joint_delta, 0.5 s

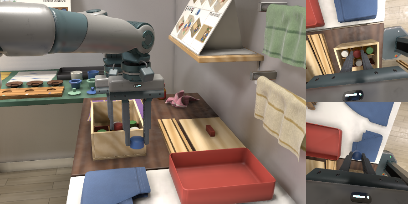R joints 122 60 -125 103 -76 80 -52, 571 -420 164, 0 0 -100, -100 1 0, 36. L joints 95 -9 -96 78 96 -85 -3, 540 -197 106, 0 0 -100, -100 1 0, 29. Torso joints 628. Base. Camera 476 -1122 532, 18 92 -35, 98 -19 0

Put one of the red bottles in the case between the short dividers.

R500500500500500500500494 L488502492505486512504494 B500500500
